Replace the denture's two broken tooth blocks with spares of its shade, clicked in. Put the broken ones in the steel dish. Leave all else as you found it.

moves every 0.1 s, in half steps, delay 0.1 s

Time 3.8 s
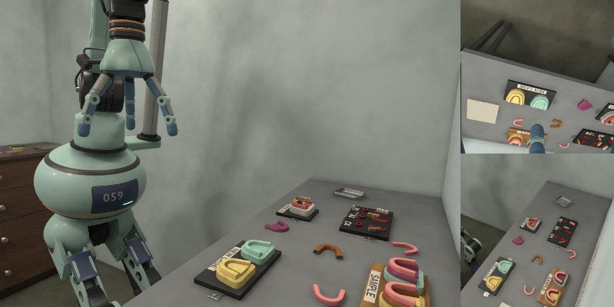C509 R455511391499600500568500574142t500418647i571541647m429541647e423405459

hold
B503501505
B511504517
B522508532
B533513547
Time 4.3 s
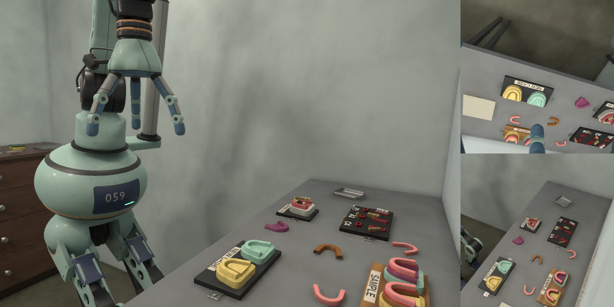C509 R463511392500600500564500577142t500418647i571541647m429541647e428405457

B541516558
B545518565
B546519568
B544519566
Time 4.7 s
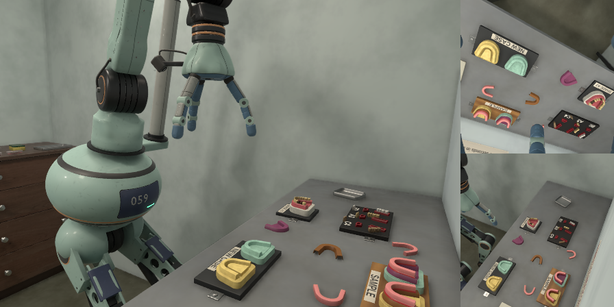C509 R499511397499600500548500588142t500418647i571541647m429541647e452405455

B541517561
B535514552
B526510538
B515506523
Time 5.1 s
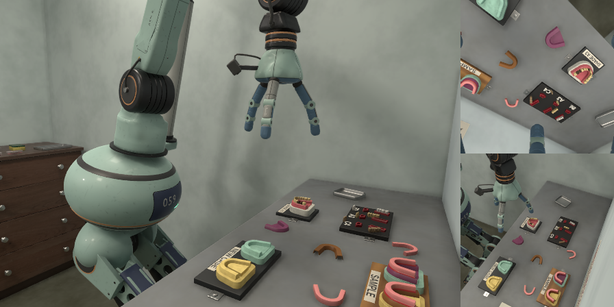C509 R529511407499600500532500595142t500418647i571541647m429541647e471405457

hold
hold
hold
hold
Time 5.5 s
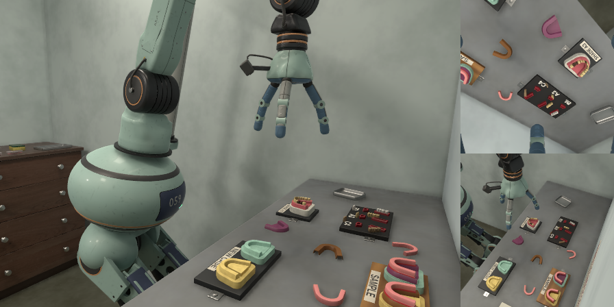C509 R529511408499600500532500595142t500418647i571541647m429541647e472405457

hold
hold
hold
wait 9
R502506503500506500500t500508500i493496500m507496500
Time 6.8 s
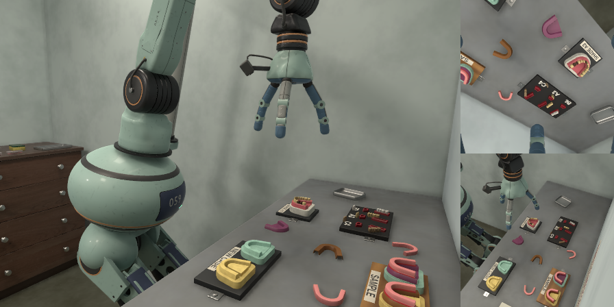C509 R529511408499600500532500595142t500418647i571541647m429541647e472405457

R505512509500514500500t500512500i490494500m510494500
R508518514500522500500t500511500i490494500m510494500
R511524519503528501500t500509499i491495499m509495499
R514528520503532501500t500506500i491495500m509495500
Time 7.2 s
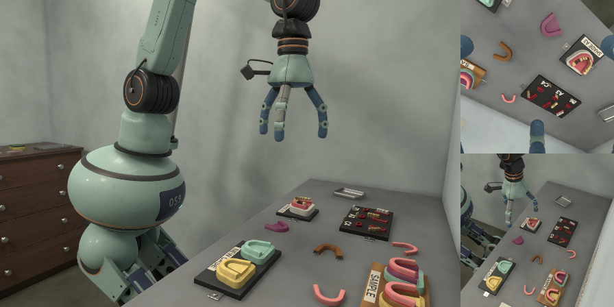C509 R531515411499600501546500589121t500431647i559534647m441534647e474405456

R515530522500536500500t500505500i490495500m510495500
R514530524502536499500t500505500i490494500m510494500
R512530525503536501500t500507500i490494500m510494500
R513530523502536499500t500508500i490494500m510494500
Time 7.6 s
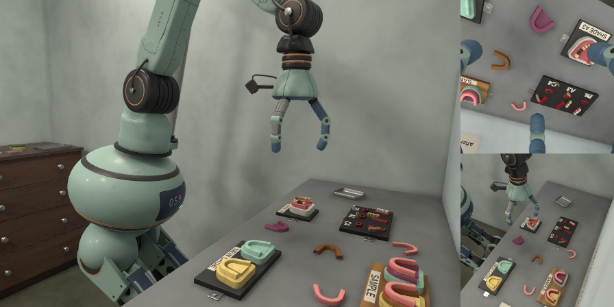C509 R533521415499600502566499575101t500437647i549528647m451528647e478407455

R515532522502536499500t500508500i490494499m510494499
R513532523502538499500t500508500i490494495m510494495
R513530523502538499500t500508500i490494491m510494491
R514530524503536501500t500509500i489493487m511493487
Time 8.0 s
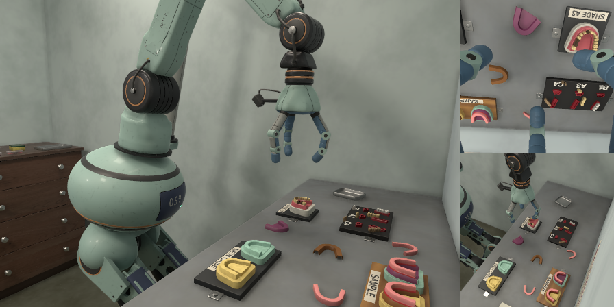C509 R536528420500600503585499553075t500447647i536521644m464521644e481409454

R516532523503536501500t500511495i490494490m510494490
R513532523502536499500t500512492i490495494m510495494
R513530523501536497500t500512488i491495498m509495498
R513530523502536499500t500513490i490494500m510494500
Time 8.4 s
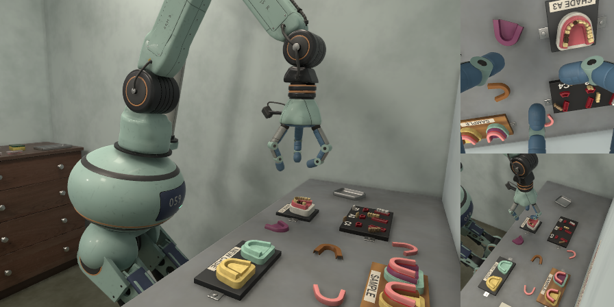C509 R540536426501600504597498524043t500463639i523513633m477513633e486411454

R514532524502536499500t500510494i496497500m504497500
R514532524502538499500t500507497i496497500m504498500
R513530523502536499500t500505499i497499500m503499500
R512528521502532499500t500505500
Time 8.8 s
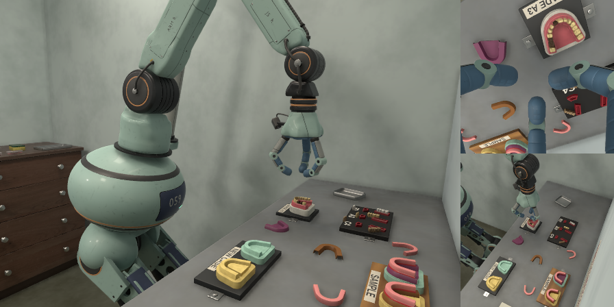C509 R543542431502600504600498499028t500473633i517509633m483510633e490414453

R510522517502528499500t500505500
R508518514502522499500t500507500
R505512509499514498500
R502504503499506498500t500503498i495497497m505497497
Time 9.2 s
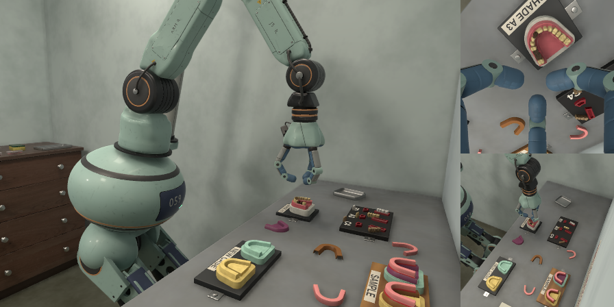C509 R545546434504600504598497480021t500480633i515509633m485509633e493415453

Rt500500499i499499500m501499500
R500500500t500501500i501500500m499500500
hold
R500502500t500501501
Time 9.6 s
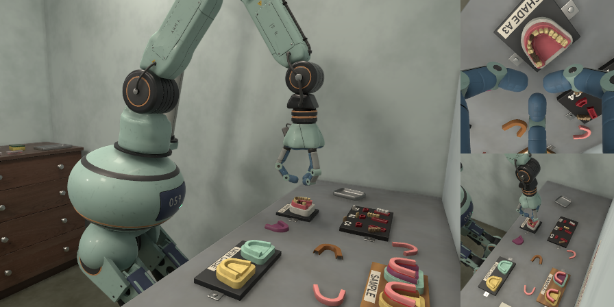C509 R545547435504600504598497479017t500482632i514508632m486508632e493415453

R498512501
R497522499
R499532498501500502500
R499538498
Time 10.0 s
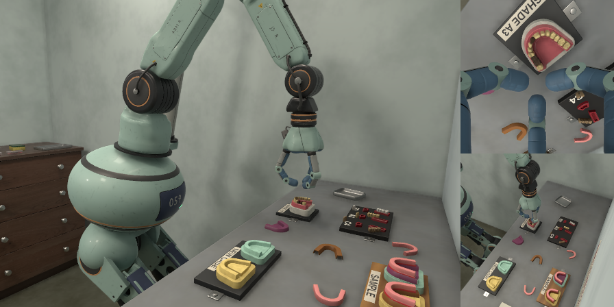C509 R544550435504600504598497479019t500483633i515509633m485509633e496417452

R499534498
R497524499
R498512501
hold
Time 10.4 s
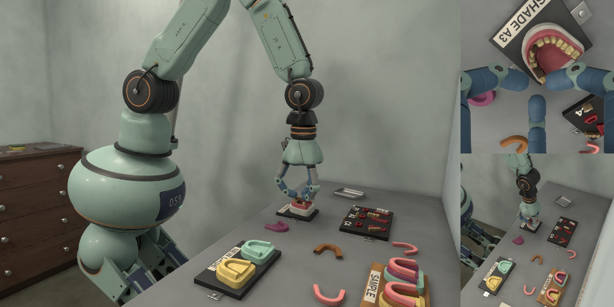C509 R544557434503600505598498479019t500483633i515509633m485509633e499420450

hold
hold
R500508500
R501516497502500499500
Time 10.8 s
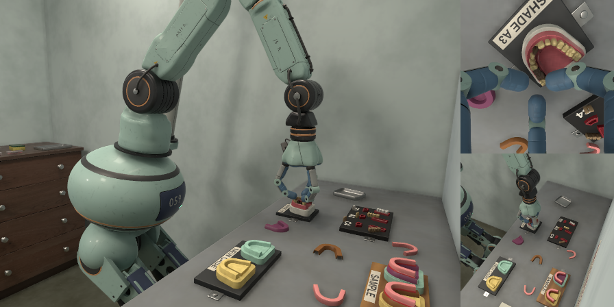C509 R544557435504600504598497479019t500483633i515509633m485509633e500421450

R501518497
R500516500499500498500
R500508500
hold
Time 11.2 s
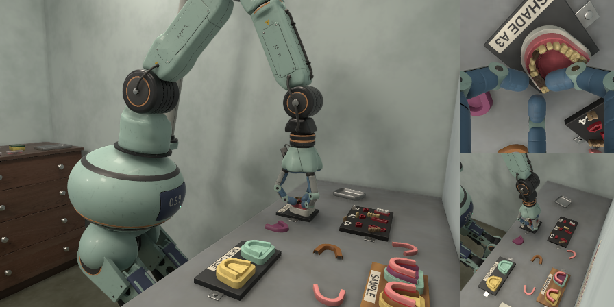C509 R544560434505600505598497479019t500483633i515509633m485509633e501422449

hold
Rt500505500i496498500m504498500
hold
Rt500505500i496498500m504498500
Rt500504500i500500499m504497500
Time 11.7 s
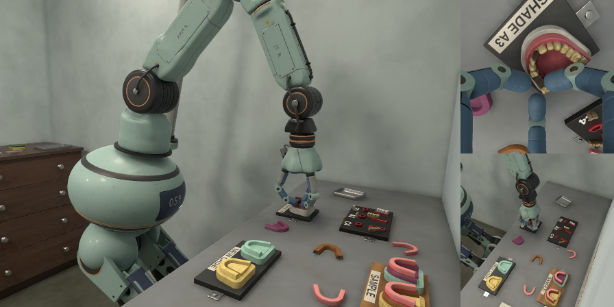C509 R544560434505600505598496479013t500486633i514508633m488507633e501422449

Rt500505500m504497500
Rt500505499i500500499m504498500
Rt500506499m505498500
Rt500506499m505498500
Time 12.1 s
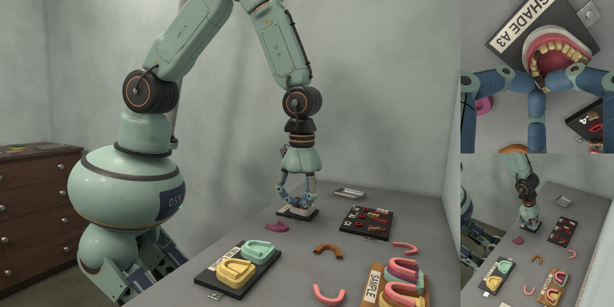C509 R544560434504600505598497479009t500489634i515509633m492504633e501422449

Rt500506499m504498500
Rt500502498i498498499m501499499
Rt500503497i496497498m502498497
Ri496497497
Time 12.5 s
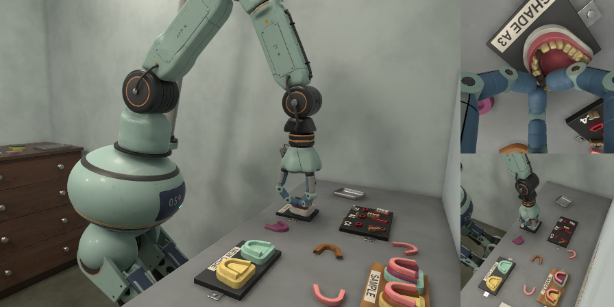C509 R544560434504600505598497479006t500490634i515509633m494503633e501422449

R504504502t500505497i495497497m504498497
R504506502m503499498
R504508502
R504510502
R504512502
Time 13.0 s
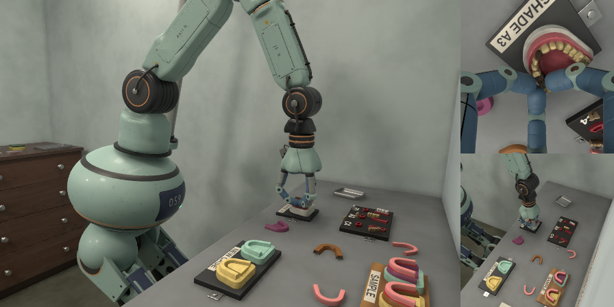C509 R544561434505600505598496479005t500490633i515509632m495502632e502423449

hold
Ri495497499
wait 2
Rt500509495i489493494m509495494
Rt500516489i480488486m517491485
Rt500522482i473484475m524486473
Rt500523481i472484474m525486472
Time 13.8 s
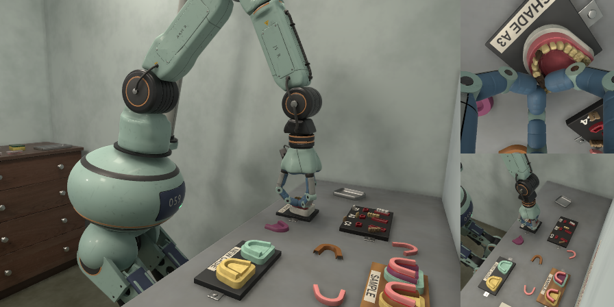C509 R544561434505600505598496479004t500491632i514508632m496502631e502423449

hold
R505508504t500521483
R505504504
R505500504
hold
